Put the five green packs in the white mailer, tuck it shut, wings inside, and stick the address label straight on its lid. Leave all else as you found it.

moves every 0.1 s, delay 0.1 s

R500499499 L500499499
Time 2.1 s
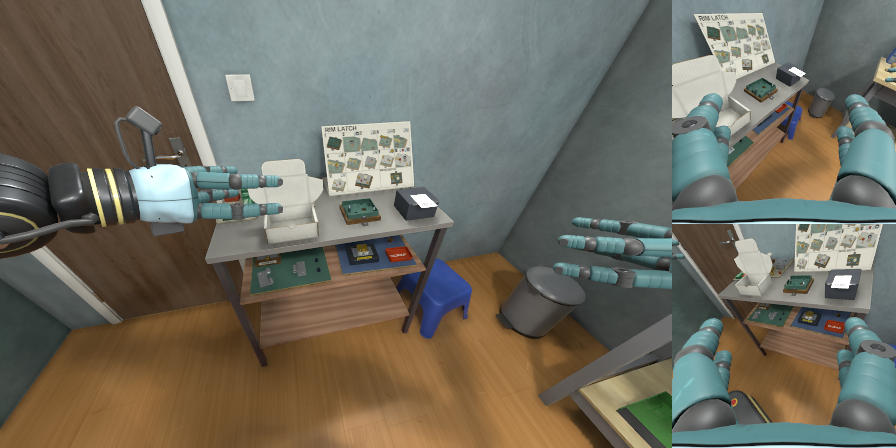C537 R587557312437536569577522560112t519434631i519566631m481566631r481434631e621589218 L468543328568529568573482434112t519566631i519434631m481434631r481566631e375553245

B504502502
B513508509
B526516517
B538523524
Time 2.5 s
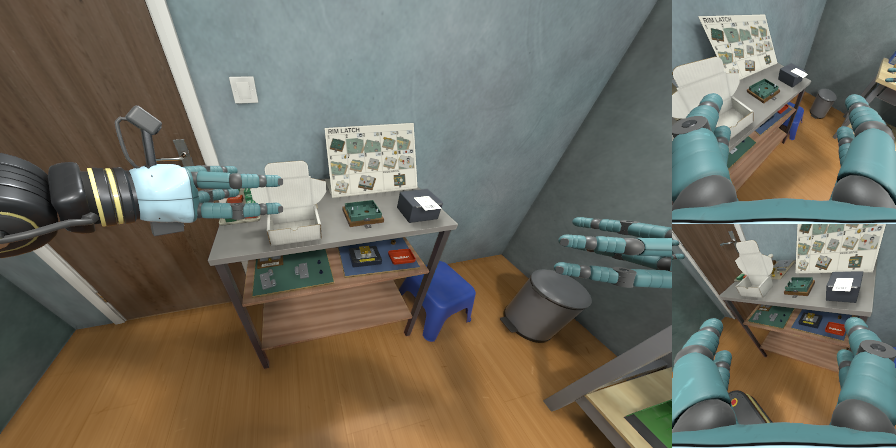C537 R587556312437535569577522560112t519434631i519566631m481566631r481434631e621589217 L468542328568529568573483434112t519566631i519434631m481434631r481566631e375553246

B546528529
B550531532
R499500500 B550531533
B545528530
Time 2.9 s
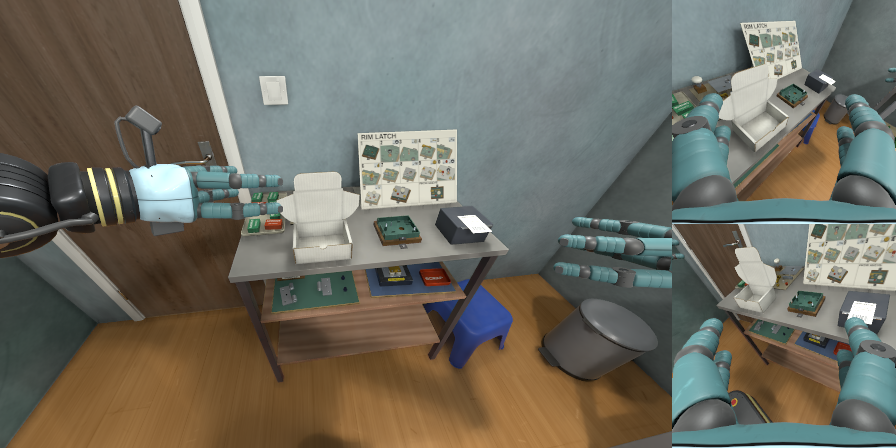C537 R587556311437536569577522560112t519434631i519566631m481566631r481434631e623589213 L468543328568529568573482434112t519566631i519434631m481434631r481566631e376553244

B537523525
B527517517
B515509509
hold
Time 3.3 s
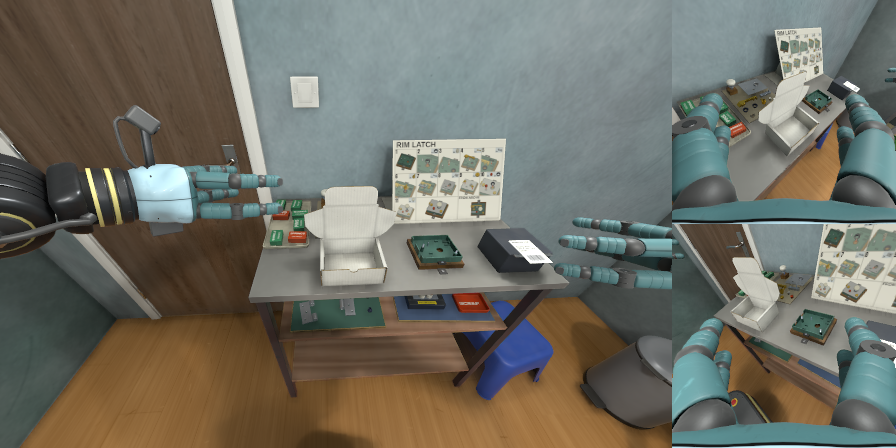C538 R587556311437536569577522560112t519434631i519566631m481566631r481434631e622589216 L468543328568529567573482434112t519566631i519434631m481434631r481566631e376552243

hold
L501499498
hold
hold
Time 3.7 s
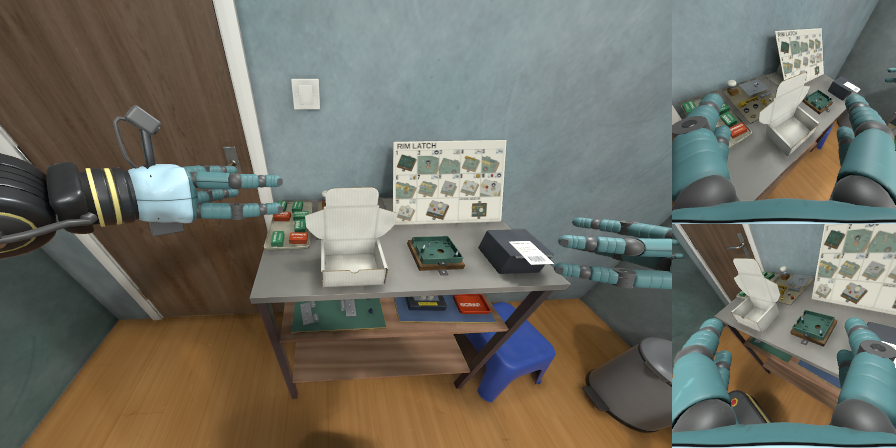C537 R587556312437535569577522560112t519434631i519566631m481566631r481434631e621589218 L468543328568529568573482434112t519566631i519434631m481434631r481566631e375553245

hold
hold
R499500500 L500500501t500499500i500501500m500501500r500499500
R491504507501497499500 L500506512499497501500t500488500i500512500m500512500r500488500
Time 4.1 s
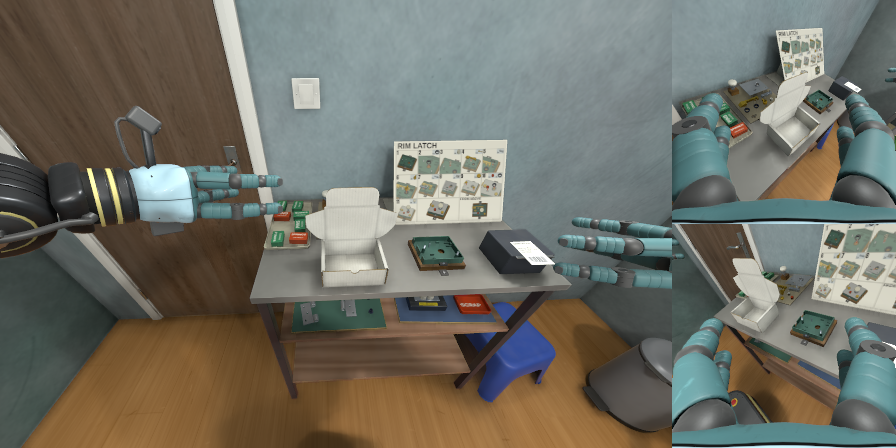C537 R587557312437536569577522560112t519434631i519566631m481566631r481434631e621589218 L468543328568529568573482434112t519566631i519434631m481434631r481566631e375553245

R482508516503494498500 L500513525497494503500
R472512527505489497500 L501521539495491505500t500489500i500511500m500511500r500489500
R466515534506487497500 L501524549495489506500t500489500i500511500m500511500r500489500
R464516535505487497500 L501526551495488506500t500489500i500511500m500511500r500489500
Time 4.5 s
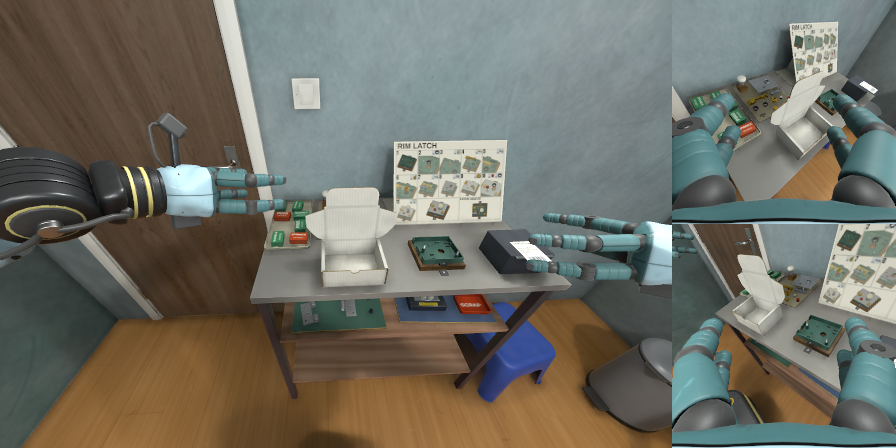C537 R580560318432535564572518567112t519434631i519566631m481566631r481434631e623586220 L468548338562534571578482440091t519553631i519446631m481446631r481554631e376555254

R465516533505488497500 L500525549495488505500t500489500i500511500m500511500r500489500
R469516530505489497500e507475529 L500523546495488505500t500489500i500511500m500511500r500489500
R472515530506489497500e497503541 L500522545496489505500t500489500i500511500m500511500r500489500
R470515531506489497500e487525552 L501523546496489506500t500489500i500511500m500511500r500489500
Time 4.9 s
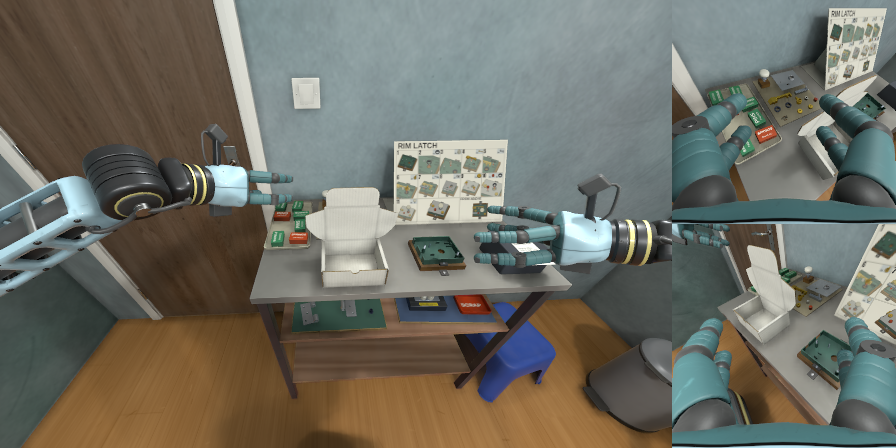C537 R568566330424534555561511578112t519434631i519566631m481566631r481434631e628574228 L468557356549543576587484453065t519539631i519458631m481458631r481542631e382561272

R465516534506487497500e480530557 L501525549495488506500t500494500i500511500m500511500r500489500
R462516535506487496500e475527558 L501527553495487506500t500495500i500505500m500505500r500495500
R466514530505488496500 L501528555494486506500t500496500i500505500m500505500r500495500
R473511523504491497500 L501529556495486507500t500495499i500505499m500505499r500495499
